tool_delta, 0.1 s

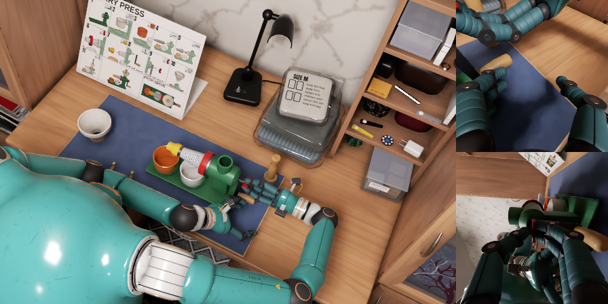R 169 1305 734, -89 0 45, 5 99 10, 6, tips 0 -12 146, 12 12 146, -12 10 146. L 170 1396 668, 76 57 30, 37 0 -93, 79, tips 0 49 145, 12 -48 147, -12 -48 147. Base. Camera 1442, 7 84 54, 100 -8 0

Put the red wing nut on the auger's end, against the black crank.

R502501501499500558494t500510496i500493497m500494497 L500500500500500500501t500501500i500500500m500500500 B500500500
